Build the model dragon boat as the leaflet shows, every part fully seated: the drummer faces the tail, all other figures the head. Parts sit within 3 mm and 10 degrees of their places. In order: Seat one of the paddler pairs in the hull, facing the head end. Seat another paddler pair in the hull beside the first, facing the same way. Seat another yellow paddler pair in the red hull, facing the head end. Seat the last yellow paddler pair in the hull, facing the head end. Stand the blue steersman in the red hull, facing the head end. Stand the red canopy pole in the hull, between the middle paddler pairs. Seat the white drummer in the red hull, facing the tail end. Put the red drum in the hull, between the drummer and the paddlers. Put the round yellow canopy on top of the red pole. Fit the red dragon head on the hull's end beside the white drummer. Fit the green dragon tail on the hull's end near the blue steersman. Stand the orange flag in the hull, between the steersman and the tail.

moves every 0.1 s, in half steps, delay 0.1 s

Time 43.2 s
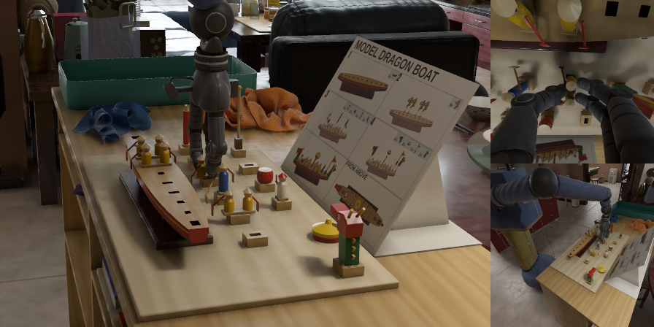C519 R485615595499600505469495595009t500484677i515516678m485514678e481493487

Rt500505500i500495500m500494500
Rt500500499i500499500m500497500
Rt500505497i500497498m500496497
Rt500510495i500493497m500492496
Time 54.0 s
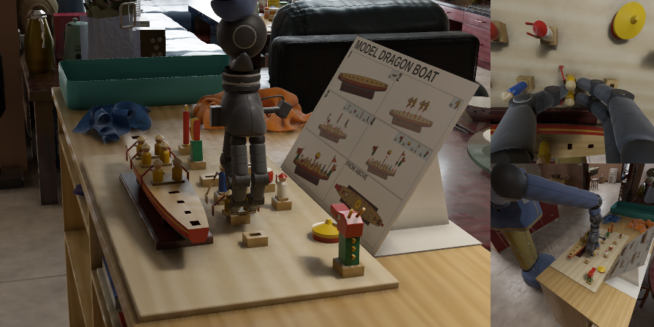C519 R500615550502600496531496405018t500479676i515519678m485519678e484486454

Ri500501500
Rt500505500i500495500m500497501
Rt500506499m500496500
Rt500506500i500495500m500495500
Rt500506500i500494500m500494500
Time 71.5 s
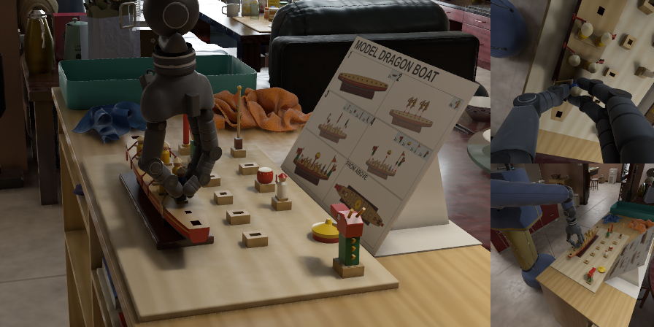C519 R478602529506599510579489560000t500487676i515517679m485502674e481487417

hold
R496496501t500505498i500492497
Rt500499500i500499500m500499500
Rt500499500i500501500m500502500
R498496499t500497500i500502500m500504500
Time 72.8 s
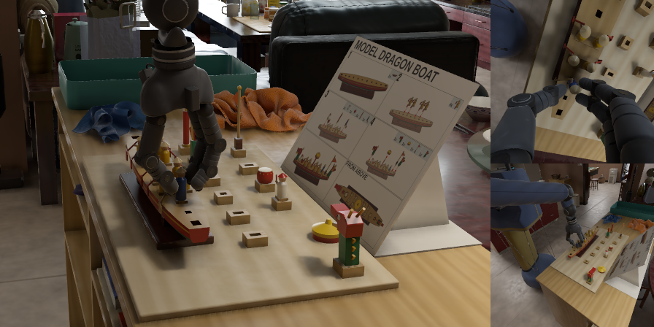C519 R478597530506599510579489560019t500478676i515521678m485518677e481485416

R496434513500496500500m500502501e491472502
R496448530498490499500e496470522
R497468557498478499500e504476555
R494488583496468499500e510480586
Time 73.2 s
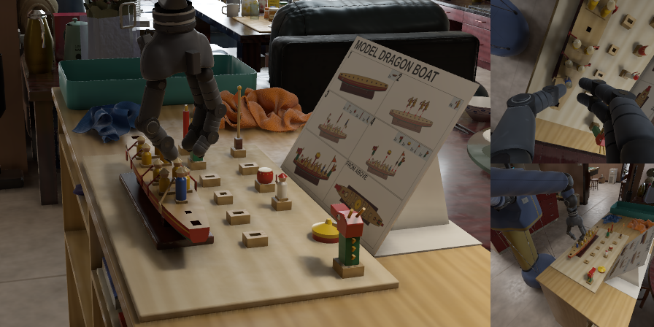C519 R478586536505599510574489566020t500478676i515521678m485520678e480479422

R495496602497462497500e509480602
R492498612497458497500e506484614
R491496616498456499500e502486615
R491496616498456499500e497490615
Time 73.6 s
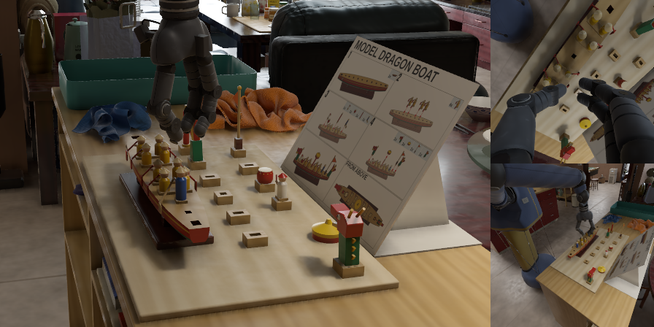C519 R476586559503600508551491586020t500478676i515521678m485520678e480474447

R493496614499456498500e493492616
R493498616498456499500e487494615
R493498616500456500500e483496616
R493496616501456498500e477498614
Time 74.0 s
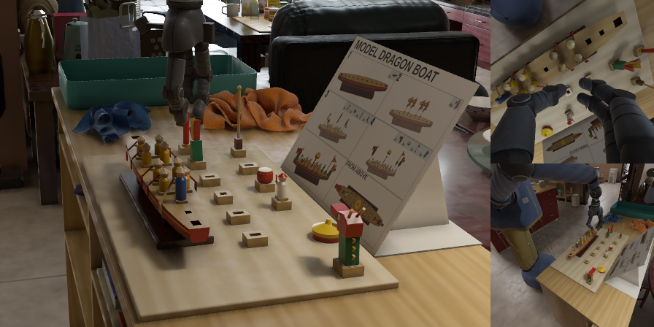C519 R475586584500600507520494598020t500478676i515521678m485520678e477472473

R493496616501456498500e473502615
R491498616500456500500e466504615
R493496616500456500500e460504616
R493496614502456499500e454504616
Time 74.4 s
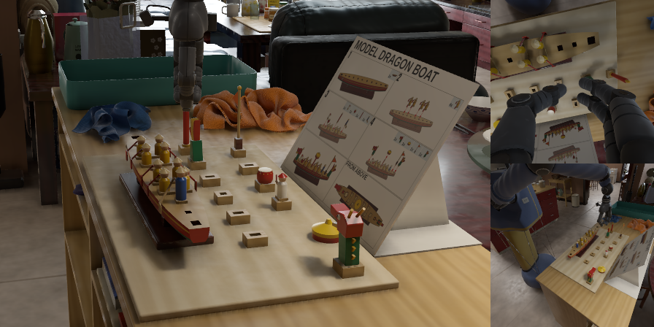C519 R474586609498600505487495599020t500478676i515521678m485520678e469471498

R493496614502456499500
R492498612502458499500
R494510598501464498500
R495526579500470500500
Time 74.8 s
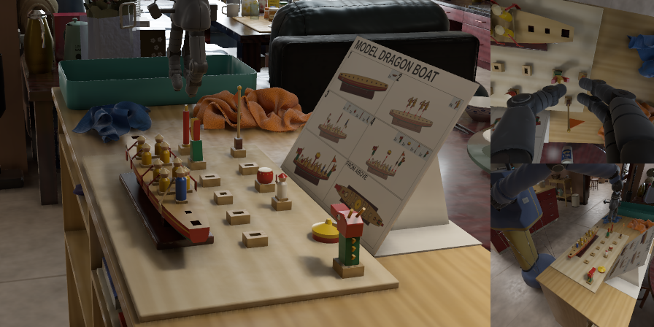C519 R473587633496600504457495590020t500478676i515521678m485520678e457473522

R496546551502480501500
R496558528502488499500e492544537
R500546508e499532518
R496526501e502522509
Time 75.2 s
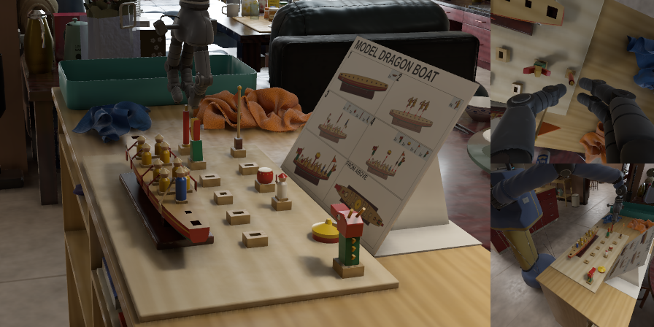C519 R473598640495600503448494585020t500478676i515521678m485520678e454480531

R496510499e503514505
hold
hold
hold
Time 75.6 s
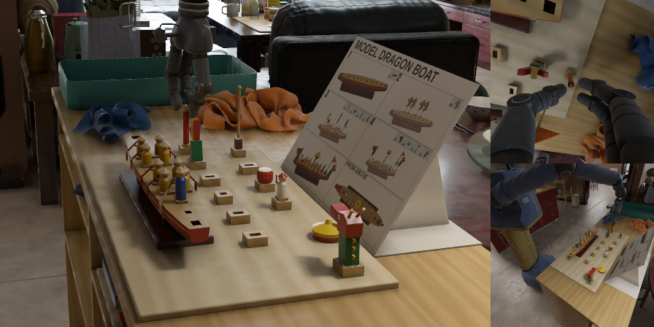C519 R472600640495600504448494585020t500478676i515521678m485520678e454481531

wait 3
R498504499i500499500m500499500
R499516498t500505499i500496499m500496499
R499534496502500499500t500501500i500499500m500499500
R499544496t500505499i500495499m500496499
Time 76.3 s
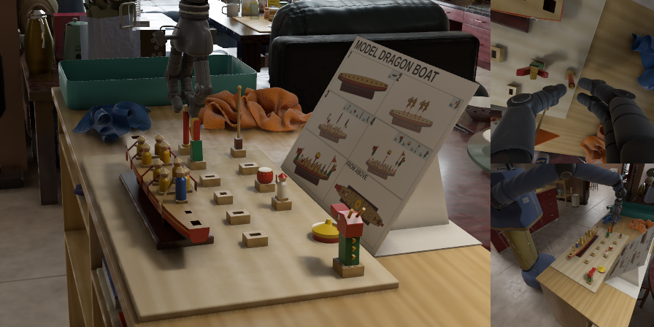C519 R473602640496600504448494585016t500480676i515519678m485518678e456483531

R501538498t500501501i500498501m500499501
R498522501t500503499i500498499m500498499
R496506501t500499500i500501500m500501500
R496500499t500499500i500501500m500500501
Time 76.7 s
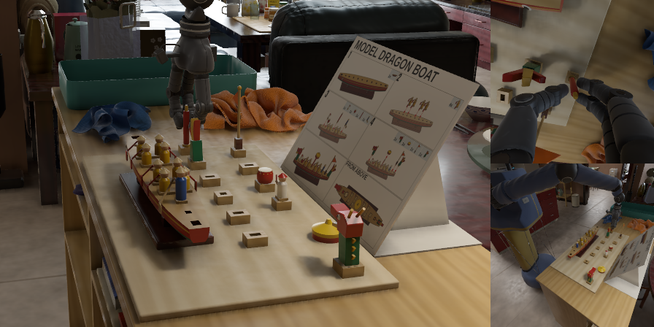C519 R473609640496600505448493585011t500483676i515516677m485516677e457487531

Rt500499501i500501501m500501501
hold
hold
hold
